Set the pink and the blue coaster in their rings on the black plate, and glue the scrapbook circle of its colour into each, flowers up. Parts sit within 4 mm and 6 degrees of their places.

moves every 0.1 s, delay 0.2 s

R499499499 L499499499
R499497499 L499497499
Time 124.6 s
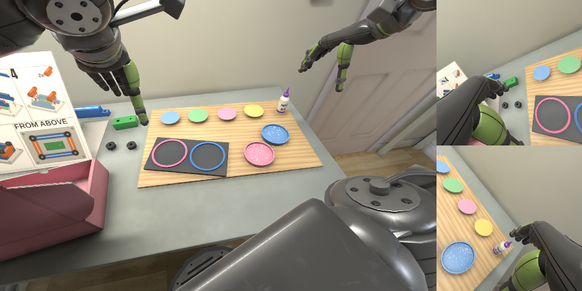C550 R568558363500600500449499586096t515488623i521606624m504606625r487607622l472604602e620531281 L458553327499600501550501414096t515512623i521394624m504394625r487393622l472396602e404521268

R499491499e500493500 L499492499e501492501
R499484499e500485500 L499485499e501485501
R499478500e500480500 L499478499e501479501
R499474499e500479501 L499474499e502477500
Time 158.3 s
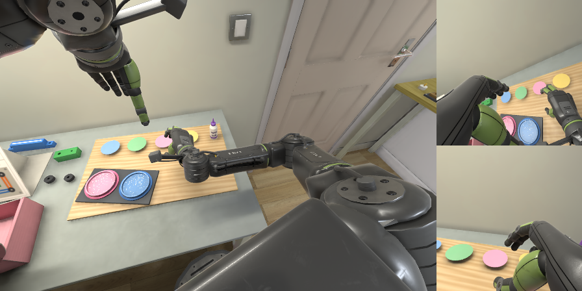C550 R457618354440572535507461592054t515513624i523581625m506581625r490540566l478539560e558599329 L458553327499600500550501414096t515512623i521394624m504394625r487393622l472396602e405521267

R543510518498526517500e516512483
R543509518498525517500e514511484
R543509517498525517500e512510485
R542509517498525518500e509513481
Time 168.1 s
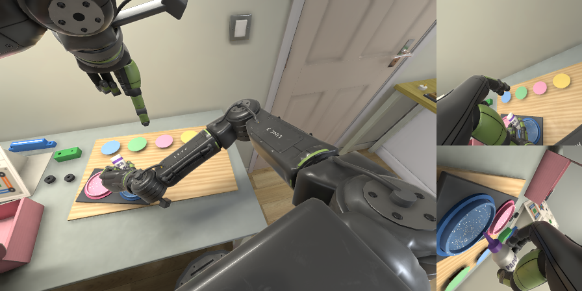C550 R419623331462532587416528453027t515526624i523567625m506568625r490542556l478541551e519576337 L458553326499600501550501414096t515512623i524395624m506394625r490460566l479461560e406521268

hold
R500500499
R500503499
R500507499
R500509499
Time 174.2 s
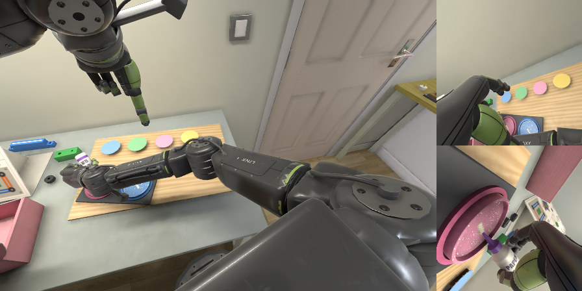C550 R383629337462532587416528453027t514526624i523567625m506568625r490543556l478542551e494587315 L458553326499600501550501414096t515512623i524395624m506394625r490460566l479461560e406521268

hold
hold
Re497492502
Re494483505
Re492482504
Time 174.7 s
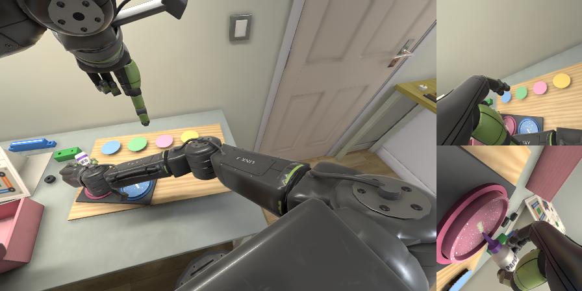C550 R383629337462532587416528453027t514526624i523567625m506568625r490543556l478542551e494587315 L458553326499600501550501414096t515512623i524395624m506394625r490460566l479461560e406521268

Re493482503
Re492481502
R502499499e493482501
Re496489500
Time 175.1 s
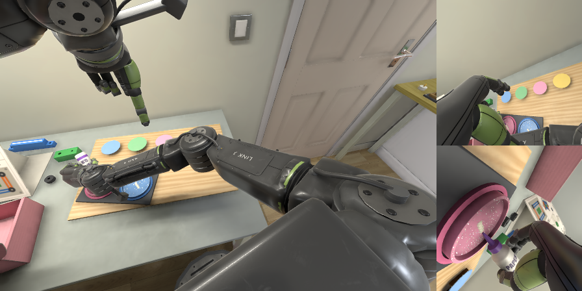C550 R383628337462531587416528453027t514526624i523567625m506568625r490543556l478542551e491577317 L458553326499600501550501414096t515512623i524395624m506394625r490460566l479461560e406521267

hold
R501499500
hold
hold
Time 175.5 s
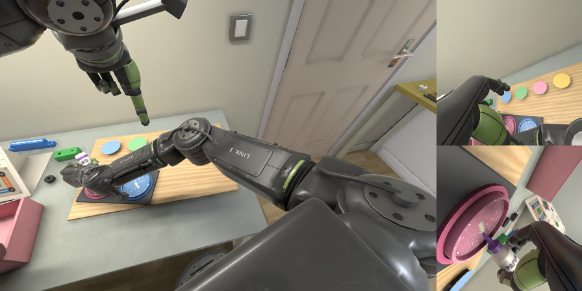C550 R383629337462531587416527453027t514526624i523567625m506568625r490543556l478542551e490574318 L458553326499600501550501414096t515512623i524395624m506394625r490460566l479461560e406521268

R501495499
R502492499e502500502
R504487500499501501500e507501506
R508484502497502503500e512506510
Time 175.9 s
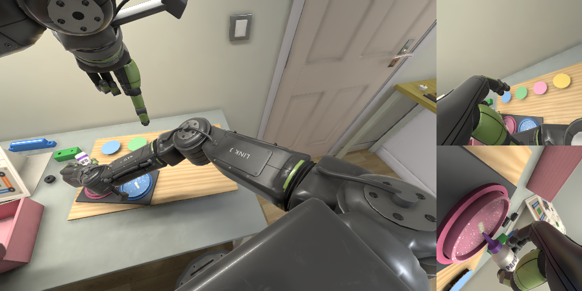C550 R382628337462532587416528453027t514526624i523567625m506568625r490543556l478542551e489574318 L458553326499600501550501414096t515512623i524395624m506394625r490460566l479461560e406521267

R518484506493505510500t502510498e527522516
R529485511488509518500e541536518
R539486516484513524500e549540516
R543487518483514527500e551539510
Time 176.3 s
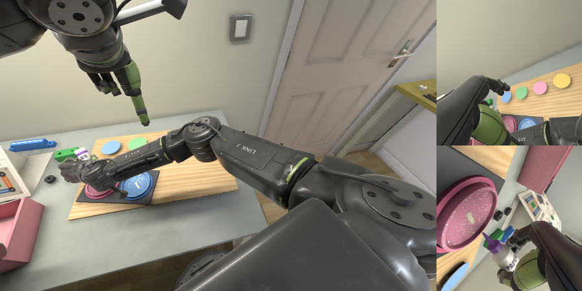C550 R386623338463534586413519455027t515526624i523567625m506568625r490543556l478542551e496578323 L458553326500600501550501414096t515512623i524395624m506394625r490460566l479461560e406521268

R545488518482515529500e550539503
R545488518482515529500
R545488518482515529500
R544489518482515528500t499511498i500495499
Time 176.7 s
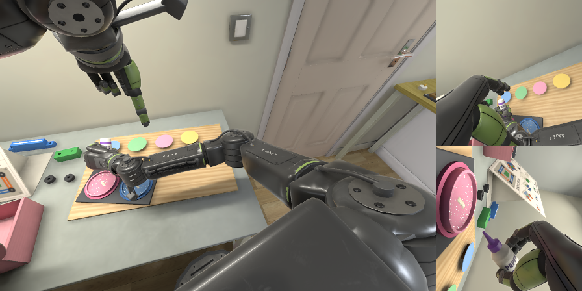C550 R403618346465543583407475474027t516525624i523567625m506568625r490543556l478542551e518595327 L458553326499600501550501414096t515512623i524395624m506394625r490460566l479461560e406521267

R544491518482515528500e537527483
R544492518481515529500e533523482
R544494518481515529500e530522479
R544498518482515528500e527520478
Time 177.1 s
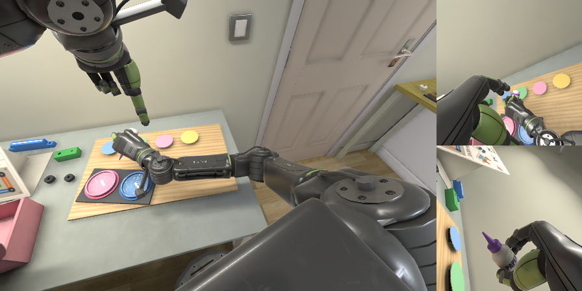C550 R423614355463551578424435506027t515525625i524566625m506568625r490543556l478542551e536608322 L458553326499600501550501414096t515512623i524395624m506394625r490460566l479461560e405521267

R544501518482515528500
R544503518482515528500
R544506518482515527500
R544508518481515527500e519510479
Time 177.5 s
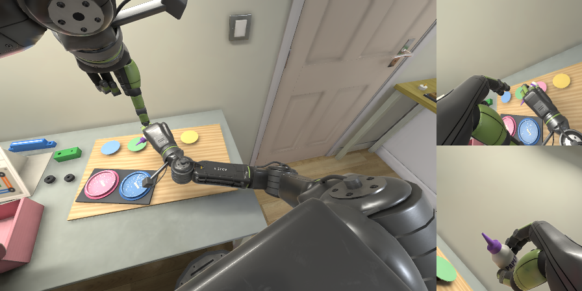C550 R442613363457555571462417541027t515525625i524566625m506568625r490543556l478542551e549617313 L458553327499600501550501414096t515512623i524395624m506394625r490460566l479461560e405521267

R544511518481515528500e517508480
R544513518482515528500e515508480
R543514517482514528500
R543513517481514528500
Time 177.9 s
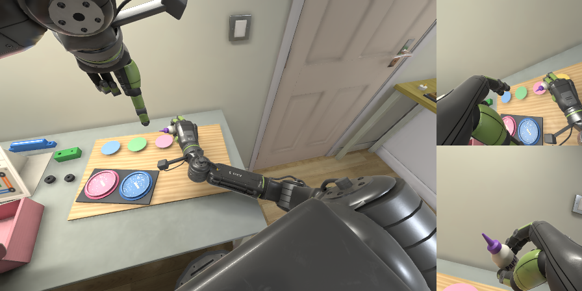C550 R461617371449555566508427568027t514525625i524566625m506568625r490543556l478542551e557622303 L458553327499600501550501414096t515512623i524395624m506394625r490460566l479461560e405521268

R544513517481515528500
R543513517482515527500e509503486
R539512515484513524500e509501491
R533510513486511520500e507501493
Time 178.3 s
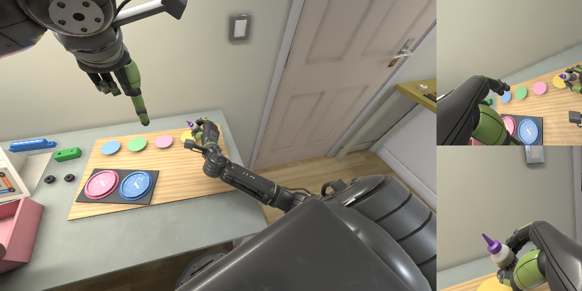C550 R480624379440550563549461578027t514525625i524566625m506568625r490543556l478542551e563625294 L458553327499600500550501414096t515512623i524395624m506394625r490460566l479461560e405521268

R523507509490508515500e503501495
R514503505494505509500t502511497
R506501501497503504500
R501499499
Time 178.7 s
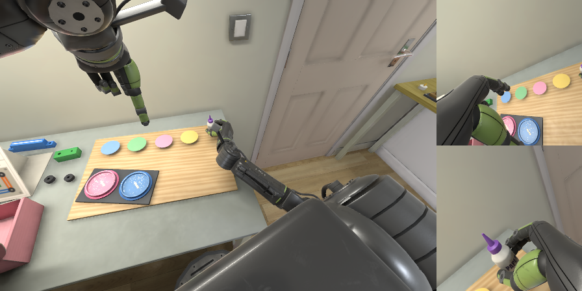C550 R495629386435543563569497572027t514525625i524566625m506568625r490543556l478542551e567625290 L458553327499600500550501414096t515512623i524395624m506394625r490460566l479461560e405521267

hold
hold
hold
hold
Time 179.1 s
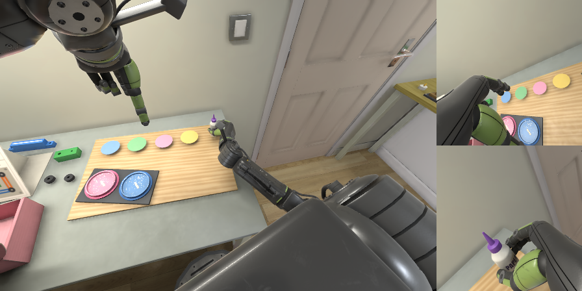C550 R496629386435543563570500571026t515525624i524566625m506568625r490543556l478542551e567625290 L458553327499600501550501414096t515512623i524395624m506394625r490460566l479461560e405521268

R498498498
hold
hold
hold
R500501499
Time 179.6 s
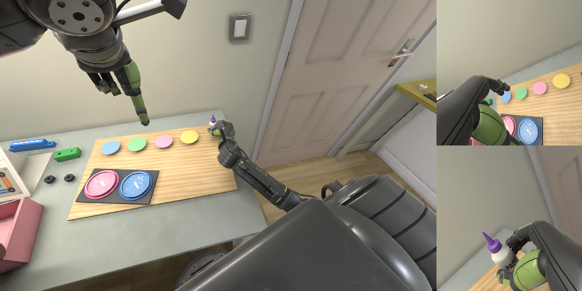C550 R495629386436543563570500571026t515525624i524566625m506568625r490543556l478542551e566625290 L458553327499600500550501414096t515512623i524395624m506394625r490460566l479461560e405521268

R500503499
R500506498501500499500
R499508498502500499500
R499509498
R500506499
